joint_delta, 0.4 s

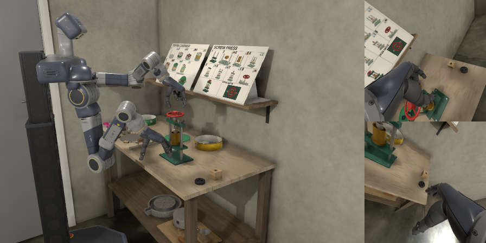R joints 33 13 16 129 26 -113 -33, 341 -356 163, 0 0 -100, 100 0 0, 96, tips 15 -12 123, 21 106 124, 4 106 125, -13 107 122, -28 104 102. L joints -18 91 -64 65 46 -95 56, 498 -186 332, 0 2 -100, -96 29 1, 32, tips 15 -14 125, 15 -79 126, 6 -44 74, -10 -40 66, -21 -39 59. Torso joints 561. Base. Camera 55 -1505 656, 32 90 -28, 94 -34 -1

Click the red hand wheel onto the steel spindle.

done
